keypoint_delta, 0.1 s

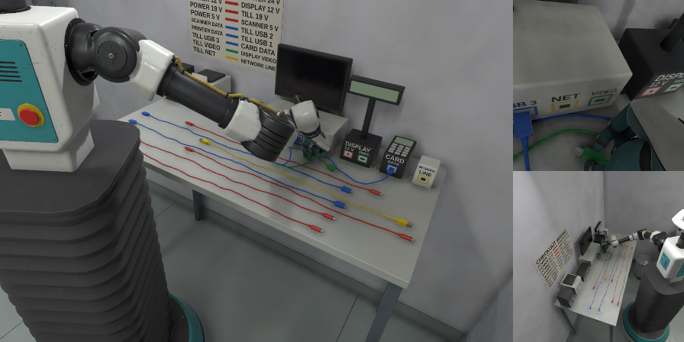R 205 675 1032, -26 94 22, 93 18 31, 0, tips 15 36 124, 16 57 125, 6 44 69, -10 40 61, -21 40 54. Base. Camera 695, 2 59 81, 100 -3 0

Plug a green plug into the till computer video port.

R483492497527507504538504502t501511496i502490497m500500498r500500498l500500498 B500500500
